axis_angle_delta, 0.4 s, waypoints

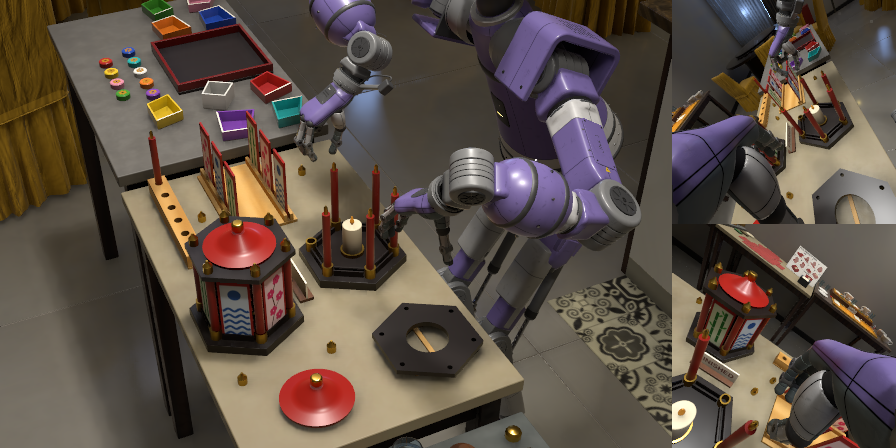R 432 -33 174, 3 -1 -100, 100 0 3, 28, tips 15 25 124, 24 69 126, 6 68 126, -10 40 66. L 415 364 223, 0 0 -100, -36 93 0, 96, tips 15 12 123, 21 -106 124, 4 -106 125, -13 -107 122. Base. Camera 1036 1502 1270, -30 -73 -61, -92 39 -2

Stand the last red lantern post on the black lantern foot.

right position: 10.2 -10.1 -0.5; rotation: 0.05 0.17 -0.98 3.2; gripper: 2.9; thumb: 0.0 0.0 0.0; index: 0.0 0.0 0.0; middle: 0.0 0.0 0.0; ring: 0.0 0.0 0.0
left position: 0.0 -0.1 0.0; rotation: 0.69 0.72 -0.08 0.1
base: 0.0 0.0 0.0
